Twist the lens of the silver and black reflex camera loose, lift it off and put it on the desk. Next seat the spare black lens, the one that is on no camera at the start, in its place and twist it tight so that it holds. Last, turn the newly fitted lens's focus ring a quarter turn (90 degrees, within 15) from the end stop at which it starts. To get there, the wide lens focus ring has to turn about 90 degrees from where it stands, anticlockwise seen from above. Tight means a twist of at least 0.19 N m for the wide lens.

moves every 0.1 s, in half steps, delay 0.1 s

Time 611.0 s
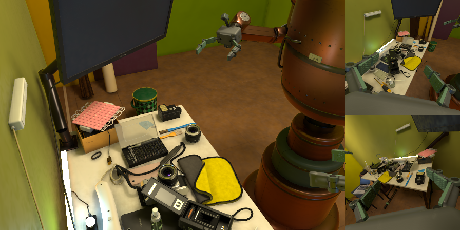C538 R539623514443525421420508560138e654633595 L571603345427541554567531567138e694611344

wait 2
L496500501498500502500
L490498500495502505500
L480498499489502508500e491498495
L471498498485504510500e487496492
L464498500480504515500e484494490
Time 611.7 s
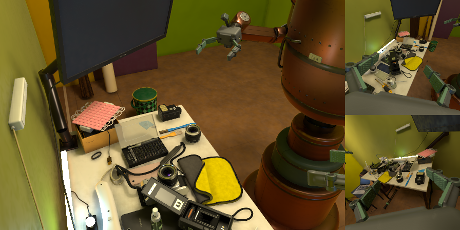C538 R539623514443525421420508560138e654633595 L570603345427541554567534566138e693612343

L456496501477506518500e480494489
L447494500471506523500e476492488
L441492501466508526500e472492486
L436492502460510531500e469492485
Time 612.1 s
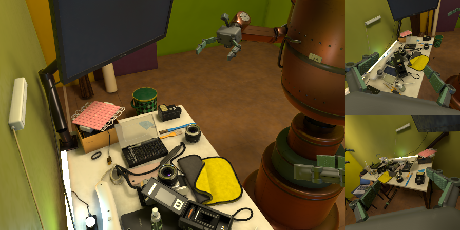C538 R538623514443525421420508560138e654633595 L563603344424541551565549558138e690610341

L430490503455510534500e465490483
L423486502449512536500e463486482
L420480505443512537500e458484480
L416476507438514540500e456482481
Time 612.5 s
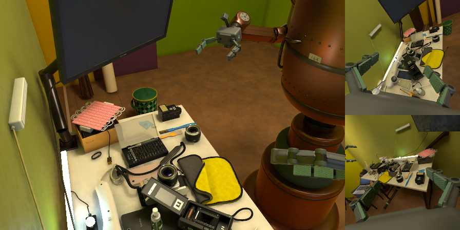C538 R538623514443525421420508560138e654633595 L551601345420538546557573537138e684608338

L415474512434514545500e456480481
L413468516429516548500e456476481
L414462520423516551500e454474481
L415454524415518554500e450468480
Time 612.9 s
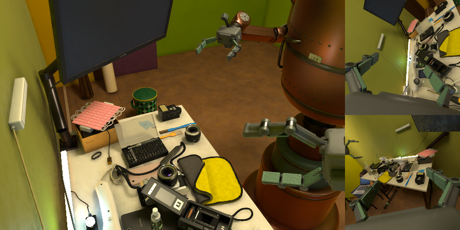C538 R538623514443525421420508560138e654633595 L536597346415534540537593500138e676605335

L418450529412518557500e452468481
L422446535406518557500e452464481
L428440542402518560500e453462483
L433432547397520563500e453458483
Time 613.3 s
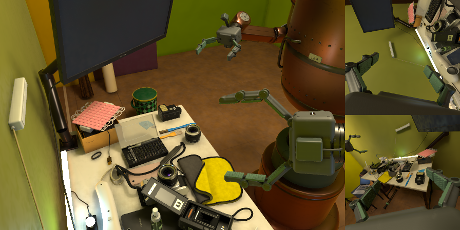C538 R538623514443525421420508560138e654633595 L521589351409524534504586449138e667599331

L440426554393520568500e453454483
L446418557386518573500e453452485
L458406565377518580500e455446485
L469392572370516587500e454448489
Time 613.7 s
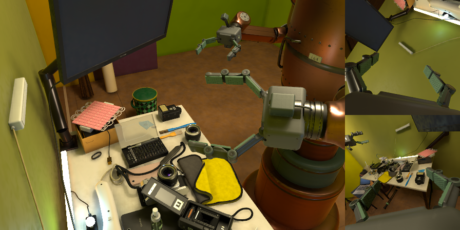C538 R538623514443525421420508560138e654633595 L510577360406510534471532410138e658591328

L485390573376514586500
L499396571389512580500
L510406563404510572500
L515420558415508562500e477468496
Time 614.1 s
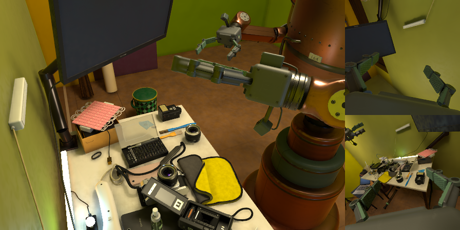C538 R538623514443525421420508560138e654633595 L506558372410491542469447421138e651582326

L519434558424508555500e477474498
L522452561425510548500e478480499
L524468563426512546500
L525488567426512544500e478482501
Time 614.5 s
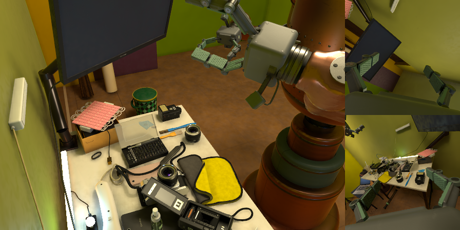C538 R538623514443525421420508560138e654633595 L508546382416484553492409460138e648577325

L523506565425512540500e482482501
L520522562425512536500e482482501
L517538556424512532500e486474498
L515550546425514528500e486472498
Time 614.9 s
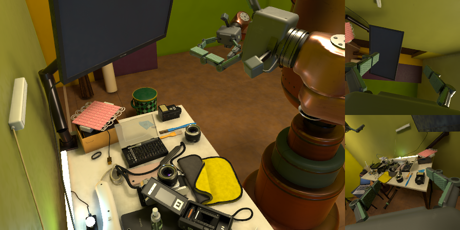C538 R538623514443525421420508560138e654633595 L512545394423492564515401504138e644573326

L512562537427512524500e484476501
L508568523428512519500e488474500
L504576512430510517500e486480502
L500580500431508515500e486478502
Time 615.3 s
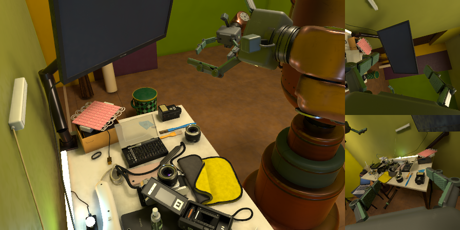C538 R538623514443525421420508560138e654633595 L514554400428507569530413540138e642569325

L494580489435506512500e488480502
L493578479437506510500e492476499
L491572469440506507500e492478499
L492570463444504507500e490480502
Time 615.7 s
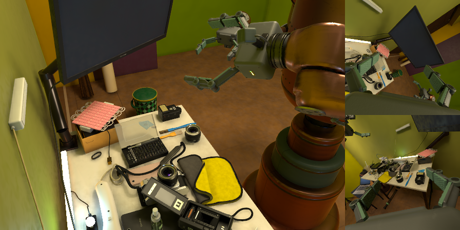C538 R538623514443525421420508560138e654633594 L514569400429530564540443572138e640566326

L489562459448502504500e492482501
L491556455452500504500e494482501
L489550455456500503500e492484501
L489544455462500502500e494486501
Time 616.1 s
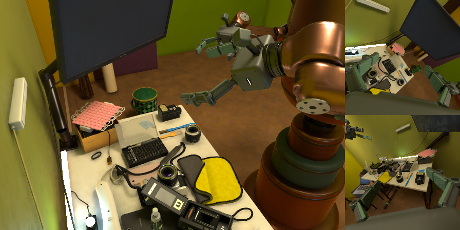C538 R539623514443525421420508560138e654633595 L512581393429547552543470585138e639563326

L491536457466500501500e496486501
L494530460470498501500e498488500
L494524464476498500500
L493518471480498499500
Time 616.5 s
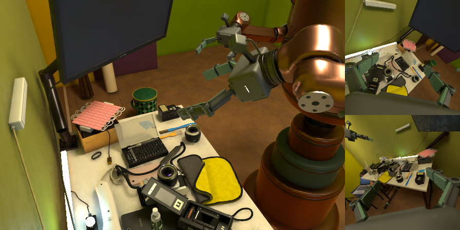C538 R538623514443525421420508560138e654633595 L510588385428556541543490590138e638561326

L497514478486498500500
L498508486490500500500
L501504492
hold
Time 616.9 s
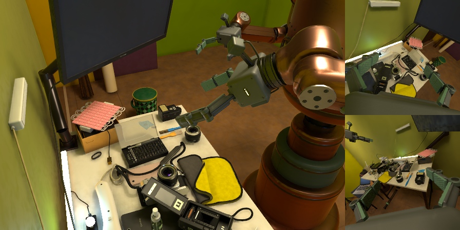C538 R538623514443525421420508560138e654633595 L510590381428559535542499591138e638560326

hold
hold
L500500500
R500508500e499504504 L500508500e498514500
R500520500e499512508 L498520500e496532499
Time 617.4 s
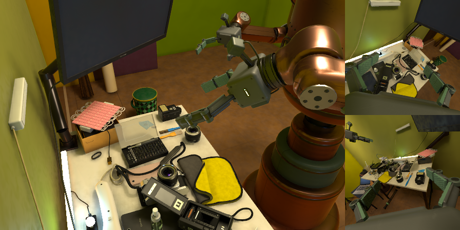C538 R538623514443525421420508560138e654633595 L510591380428560534543500590138e638560326

R500536500e500524510 L498538500e495550497
R500548500e501534508 L498550500e495562497
R500560500e505540503 L500562500e495568495
R500564500e506544499 L500564500e497570494
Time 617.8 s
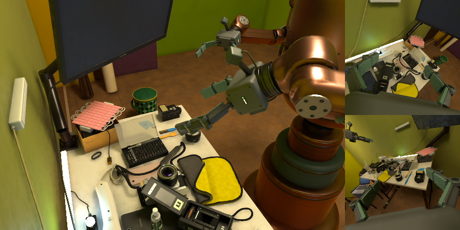C538 R538629514443525421420508560138e654636596 L509596380428560534543500590138e637567326

R500562500e504544497 L500564500e495566495
R500556500e502544500 L498556502e495562495
R500554500500500498500e502544500 L500554502e495558495
R500552500e502542500 L500552500e495556495
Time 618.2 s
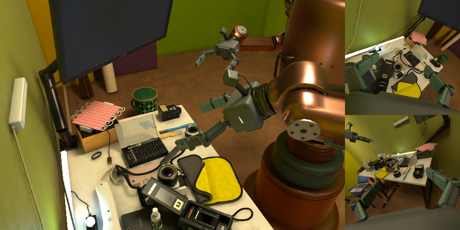C538 R538640514443525421420508560138e655644596 L509608380428560534543500590138e636579325

R500550500e502540500 L500550498e497552494
R500548500e504540499 L500550500e495552495
R500548500e504540497 L500548500e495552495
R500548500e503540495 L500548500e495554495
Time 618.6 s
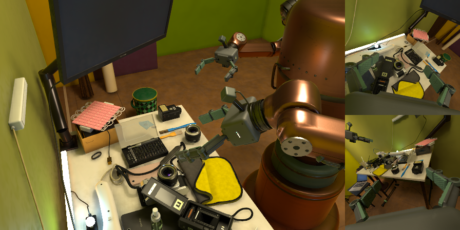C538 R538649514444525421420509560138e655651596 L509617380428560534543500590138e636588324

R500548500e503538495 L500546500e495552495
R500546500e504538497 L502544502e495548495
R500546502e503538495 L502546502e495550493
R500546502e505540495 L502544500e497550492
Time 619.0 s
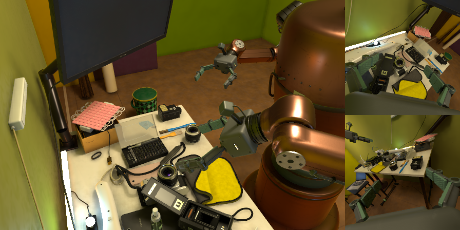C538 R538657514444525421420509560138e656658595 L509625380428560534543500590138e635598323

R502542500500500502500e505538495 L502542500e495552493
R502534500e502534500 L502532500e495548493
R502520500e502522502 L502520502e495536495
L500506502e499520496
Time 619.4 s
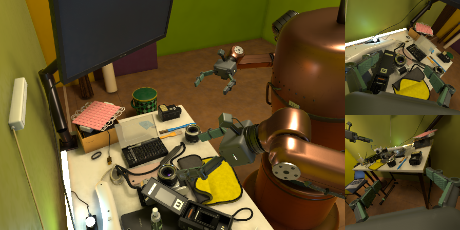C538 R538665514443525421420508560138e656665595 L509633380428560534543500590138e635606321

Le498506500
L502498500
hold
hold
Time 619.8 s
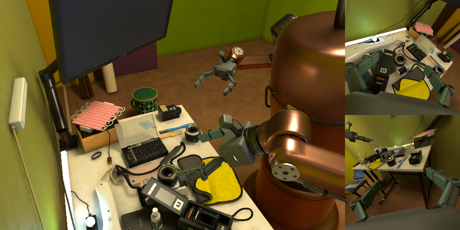C538 R539666514443525421420508560138e656666595 L509633380428560534543500590138e634609321

hold
R494496491500498500460 L500502500500500500460
R488490478502494500460 L498502502500500500460
R475478455504488499460 L498504502500500500460
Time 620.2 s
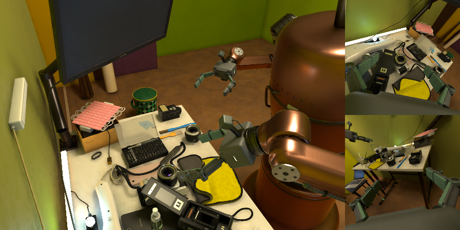C538 R538666514444525421420508560137e656666595 L510633380428560534543500590137e635609321

R463468435506484499464 L496504503500500500460
R454460416506480501500 L496506503500500500460
R448454403508476501500 L494508503500500500462
R445452397508474501500 L492508503
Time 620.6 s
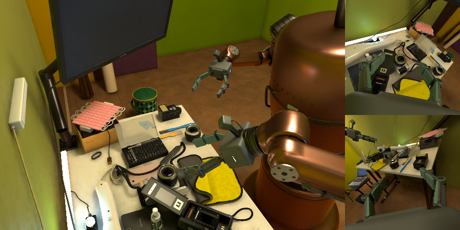C538 R533661504450527418415506553106e637667603 L509634381428560534543500590105e634609321

R443452398510474498500 L490510504
R443456396510476498500 L490510504
R445460393510476498500 L491512506
R446466389508476501500 L489514506
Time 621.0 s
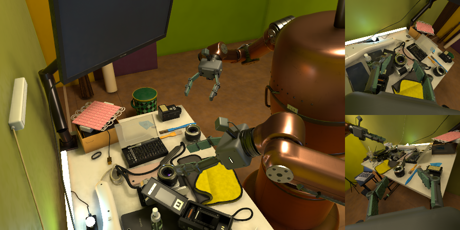C538 R523653486464532412408504540096e599666605 L508636381428560534543500590076e632610321

R446472389508476501500 L487516508
R450478386508478501500e348496409 L487518506
R451484384508478499500e362496398 L487518506
R453492380506480499500 L487518506
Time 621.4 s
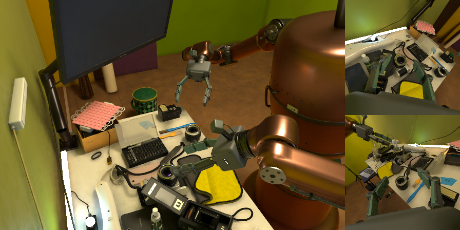C538 R514648467476536410404502526096e568663593 L505638383428560534543500590076e630612322

R455498380506480499500 L487516508
R457506379506482499500 L487516508
R461510379506482501500 L489514506
R460512377506482501500 L491512506
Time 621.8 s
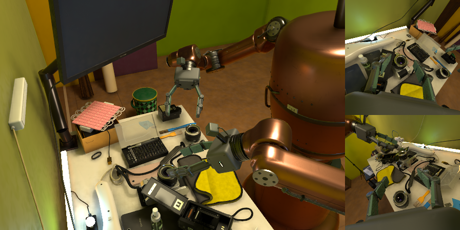C538 R506647446488540409401502515096e549662574 L503641384428560534543500590076e627615323

R462514376506482501500 L493510505
R461514379506482499500 L493508505
R463516380506484499500 L494508503498498500500
R470520387504486499500 L494506503
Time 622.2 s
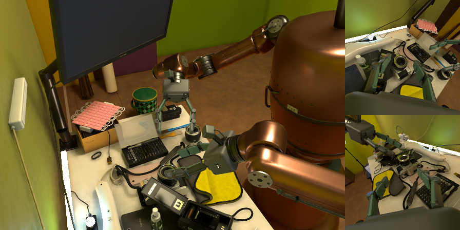C538 R499648428496543410400502505096e536659553 L501643384428560534543500590076e626616323

R484526397504486501500 L496504503
R494526422502490502500 L498502502
R500522447502492502500
R504514473 L500502502
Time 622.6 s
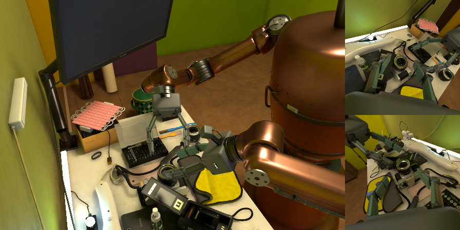C538 R494652407506546412400502494096e531655535 L500644385428560533542501591076e625617323

hold
hold
hold
hold
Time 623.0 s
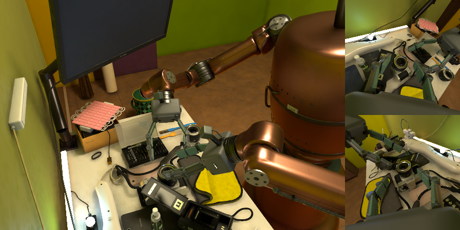C538 R495654404507547412400502493096e531655532 L500645385428560533542501591076e625617324

L496508503500500500490
L489516506
L481530509500502500500
L478536512
L480536511
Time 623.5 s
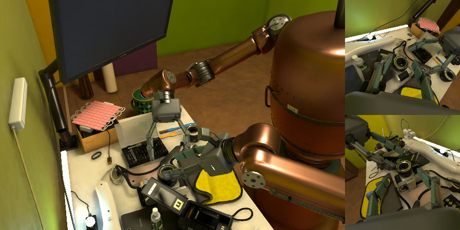C538 R495654404507547412400501493096e531655532 L499647386428561533542500591066e623619324

L483530509
L489518506
hold
hold
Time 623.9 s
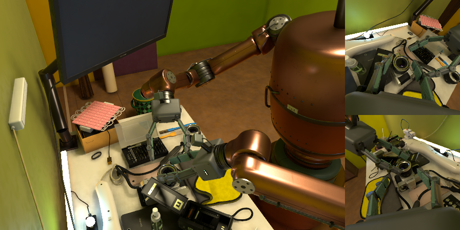C538 R495654404507547412400502493096e531655532 L495653387428561534543500590066e620622326

hold
L502498500
hold
L502498500
L502498500
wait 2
L500498500500500500480
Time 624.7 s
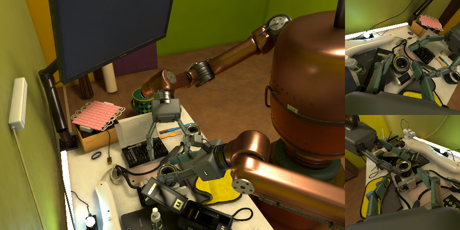C538 R495654404507547412400502493096e531655532 L495653387428560534543500590066e620622326

hold
hold
hold
hold
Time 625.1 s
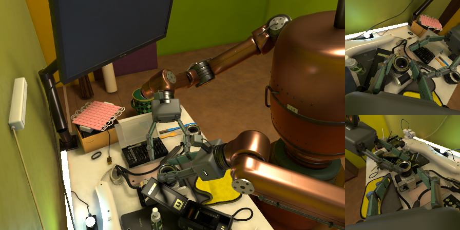C538 R495654404507547412400502493096e531655532 L495653387428561534543500590055e620622326

hold
hold
hold
R500500500 L502500502500502500500
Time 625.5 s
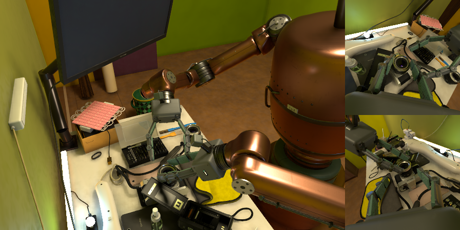C538 R495654404507547412400502493096e531655532 L495653387428561534543500590054e620622326

R501502496 L503498504500504500500
R502506489 L505498507500510500500
R507510479500502500500e505508481 L506498511500518500500
R510514472 L506498515500524502500
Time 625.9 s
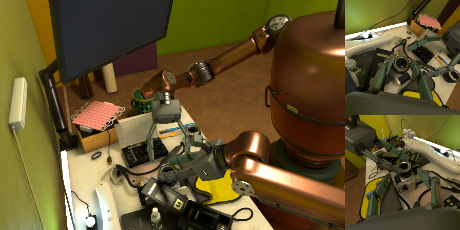C538 R495655403507547412400502493096e531655531 L496653388429561536546500589054e620623326

R511516470 L507498517500526502500
R508514474 L506498515500522502500
R507510481 L506498511500516500500
R504506489 L503498506500510500500
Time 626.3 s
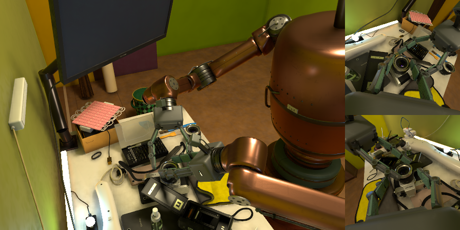C538 R496658398506547412400502494096e532657528 L497653390435560546558500581054e619626327

L503498504
hold
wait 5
R502496502
hold
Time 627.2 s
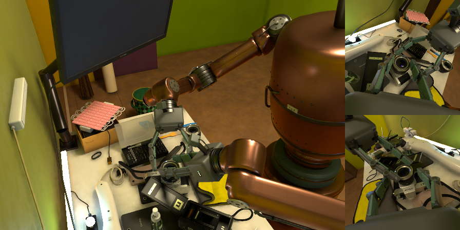C538 R497658397506547412400502494096e532657527 L497653391437560548561500579054e619627327

hold
R500500500
hold
hold
R503502495 L502508502
